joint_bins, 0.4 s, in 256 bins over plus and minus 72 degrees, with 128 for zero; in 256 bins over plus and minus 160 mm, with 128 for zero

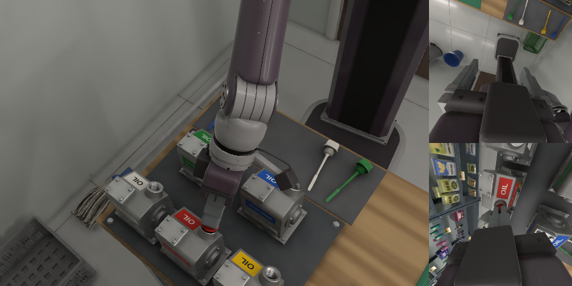R joints -15 86 -4 46 156 -28 -70, 705 -59 136, 48 -7 -88, -86 -26 -45, 4. L joints -9 -14 20 118 0 56 9, 317 150 436, 0 0 -100, 0 -100 0, 94. Torso joints 912. Camera 901 136 771, -42 -35 -84, -52 85 -10

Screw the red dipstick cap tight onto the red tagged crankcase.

128 126 133 125 129 128 213 0 128 128 128 128 128 128 128 255 128
